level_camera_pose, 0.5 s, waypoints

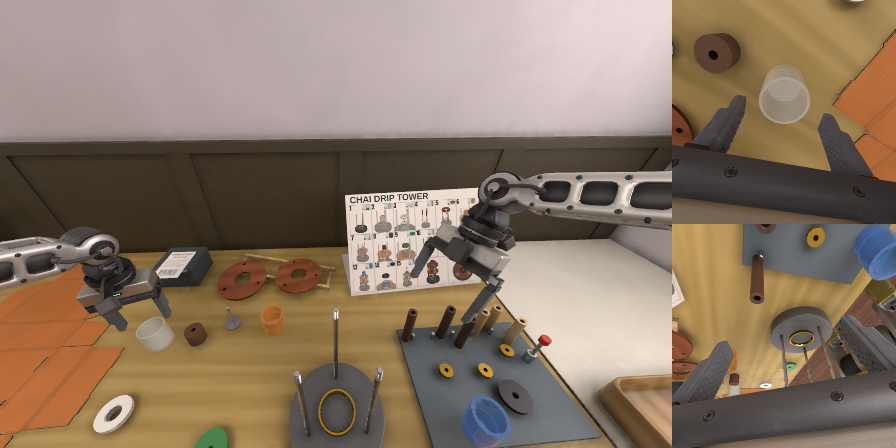R 200 346 292, -37 91 -21, 50 0 -87, 110. L -436 457 311, -1 100 0, -93 0 -38, 74. Base. Camera 551, 0 54 84, 100 0 0
R550587323463591479550500413110 L391614328499600500407500462074 B500500500

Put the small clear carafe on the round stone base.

L391628328500600500408500462074
